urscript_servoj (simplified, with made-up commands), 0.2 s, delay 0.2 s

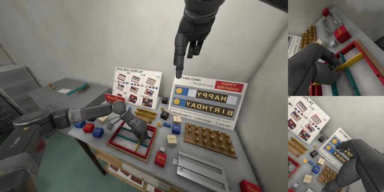R joints 130 15 -76 87 -91 104 -108, 437 -3 439, 0 0 -100, 100 0 0, 96, tips 15 -12 123, 24 105 124, 6 106 125, -10 40 66, -21 39 59. L joints 77 53 -85 104 115 -57 -60, 404 127 34, -2 -12 -99, 14 98 -12, 0, tips 15 -39 124, 23 -53 125, 6 -52 125, -10 -43 56, -22 -41 51. Torso joints 257. Base. Head 15 31. Camera 116 24 543, 79 22 -58, 26 -97 -2
right: servoj([2.2753, 0.2683, -1.3180, 1.5204, -1.5939, 1.8171, -1.8925])
right: rq_move(0)
right: set_thumb([0.015, -0.012, 0.123])
right: set_index([0.024, 0.105, 0.124])
right: set_middle([0.006, 0.106, 0.125])
right: set_ring([-0.010, 0.040, 0.066])
right: set_little([-0.021, 0.039, 0.059])
left: servoj([1.3375, 0.9235, -1.4838, 1.8184, 2.0056, -0.9930, -1.0493])
left: rq_move(255)
left: set_thumb([0.015, -0.039, 0.124])
left: set_index([0.023, -0.053, 0.125])
left: set_middle([0.006, -0.052, 0.125])
left: set_ring([-0.010, -0.043, 0.056])
left: set_little([-0.022, -0.041, 0.051])
set_torso([0.257])
set_base([0.000, 0.000, 0.0000])
set_head([0.2588, 0.5440])

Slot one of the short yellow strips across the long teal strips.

right: servoj([2.2773, 0.2677, -1.3172, 1.5185, -1.5932, 1.8183, -1.8935])
right: set_index([0.023, 0.106, 0.124])
right: set_ring([-0.010, 0.040, 0.067])
right: set_little([-0.021, 0.039, 0.060])
left: servoj([1.3426, 0.9223, -1.5217, 1.8101, 2.0132, -0.9648, -1.0740])
left: set_thumb([0.015, -0.040, 0.123])
left: set_index([0.023, -0.053, 0.124])
left: set_ring([-0.010, -0.042, 0.056])
left: set_little([-0.021, -0.041, 0.052])
